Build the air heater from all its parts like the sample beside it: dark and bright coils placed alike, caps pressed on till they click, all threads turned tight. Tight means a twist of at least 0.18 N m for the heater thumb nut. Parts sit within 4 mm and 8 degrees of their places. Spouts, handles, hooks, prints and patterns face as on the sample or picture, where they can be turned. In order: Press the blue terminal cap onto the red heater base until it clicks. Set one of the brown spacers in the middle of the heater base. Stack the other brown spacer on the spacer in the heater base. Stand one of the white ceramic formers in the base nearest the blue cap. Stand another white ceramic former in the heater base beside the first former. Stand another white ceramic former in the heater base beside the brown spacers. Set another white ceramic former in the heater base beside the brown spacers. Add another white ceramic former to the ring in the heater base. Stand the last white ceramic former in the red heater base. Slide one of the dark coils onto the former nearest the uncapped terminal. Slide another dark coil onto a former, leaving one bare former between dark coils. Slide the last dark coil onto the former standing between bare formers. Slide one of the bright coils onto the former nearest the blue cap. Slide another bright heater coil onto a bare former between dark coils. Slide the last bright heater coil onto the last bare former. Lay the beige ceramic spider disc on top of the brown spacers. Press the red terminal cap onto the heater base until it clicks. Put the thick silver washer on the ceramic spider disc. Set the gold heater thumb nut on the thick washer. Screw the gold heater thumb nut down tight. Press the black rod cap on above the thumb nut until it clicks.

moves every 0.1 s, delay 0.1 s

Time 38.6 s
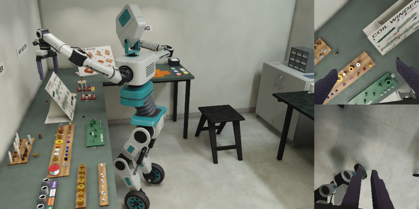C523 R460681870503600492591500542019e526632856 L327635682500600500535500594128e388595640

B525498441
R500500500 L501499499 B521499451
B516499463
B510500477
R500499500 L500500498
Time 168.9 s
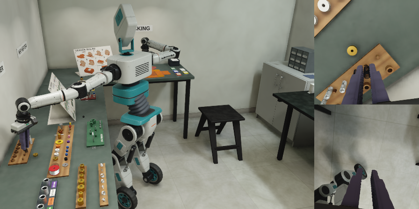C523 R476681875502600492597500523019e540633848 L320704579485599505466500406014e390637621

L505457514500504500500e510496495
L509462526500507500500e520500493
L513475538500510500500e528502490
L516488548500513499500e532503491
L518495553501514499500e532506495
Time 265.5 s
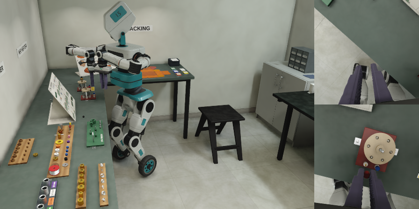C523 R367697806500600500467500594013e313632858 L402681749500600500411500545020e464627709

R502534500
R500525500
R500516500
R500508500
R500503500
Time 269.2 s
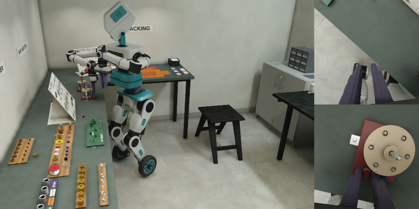C523 R368716806500600500468500595022e313644858 L402681749500600500411500545020e464627709

R500462500e499475498
R500456500
R498453500
R491455500
R481460501501502500512
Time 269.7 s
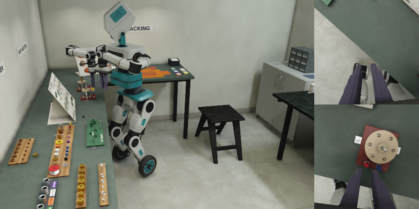C523 R367695806500600500468500595022e313632858 L402681749500600500411500545020e464627709

R466472503501504500500
R454485503500504500500
R448495503500505500500
R446500503500505500500
R446501501500505500500
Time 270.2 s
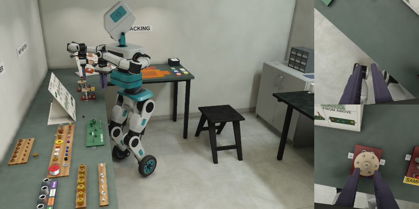C523 R344681807501600500475500597034e313629876 L402681749500600500411500545020e464627709

R446500499501506501500e501501514
R446501495500506501500e501499506
R447501492500505501500e500500499
R447501489500505501500e499500491
R447500485500505502500
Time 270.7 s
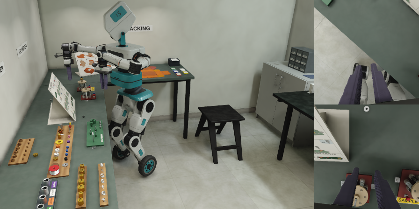C523 R318681806502600500484500599034e313630879 L402681749500600500411500545020e464627709

R448500482500506502500
R450502481500506501500
R452506481500505501500
R455512481500504502500
R466522485500503502500
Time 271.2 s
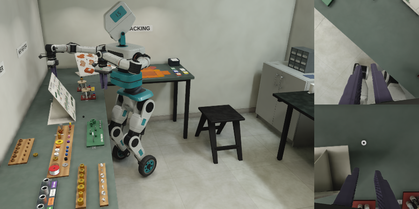C523 R290682797502600500495500600034e312630867 L402681749500600500411500545020e464627709

R479530490500502502500
R489535495499501502500
R496537497
R499538499
R500538499
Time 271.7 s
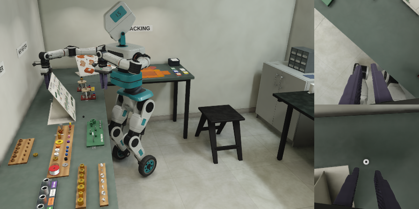C523 R279698793500600500498500600034e313636860 L402681749500600500411500545020e464627709

R500537500
R500535500
R500527500
R500517499
R500508499
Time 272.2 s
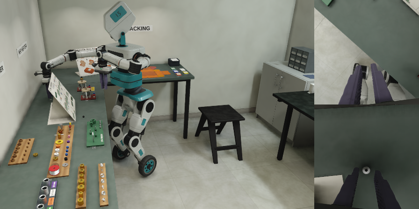C523 R279717793500600500498500600034e313644860 L402681749500600500411500545020e464627709

R500503500
hold
hold
hold
R500503500
R500506500
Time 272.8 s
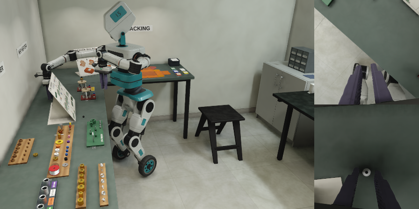C523 R279720793500600500498500600034e313645859 L402681749500600500411500545020e464627709

R500507500
R500506500
R500505500
R500503500
hold
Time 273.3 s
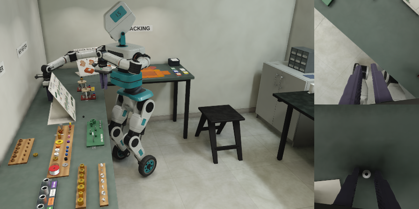C523 R279723793500600500498500600034e313646859 L402681749500600500411500545020e464627709

R500501500500501500480
hold
R500500500
hold
hold
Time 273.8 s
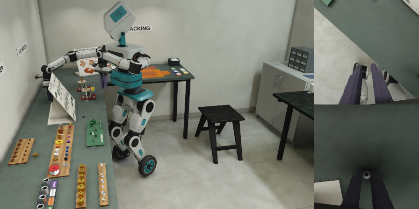C523 R279723793500600500499500600018e313646859 L402681749500600500411500545020e464627709

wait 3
R500493500
R500485500
R500472500
R500461500
R500454500
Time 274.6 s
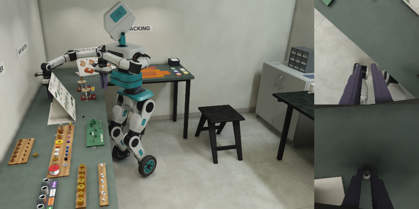C523 R279716793500600500499500600018e313643860 L402681749500600500411500545020e464627709

R501452500
R502452502
R504455506e499478502
R512465520
R521478534
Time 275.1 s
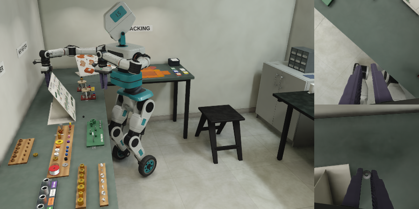C523 R280690794500600500499500600018e312632861 L402681749500600500411500545020e464627709

R528489540
R534495538
R543497528
R550497516
R553497504
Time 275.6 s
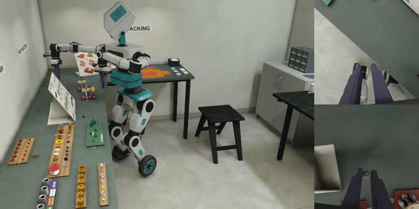C523 R296683812499600499499501600018e314631884 L402681749500600500411500545020e464627709

R554497496
R554497492e498496490
R555498491e498492484
R555498491
R554497491
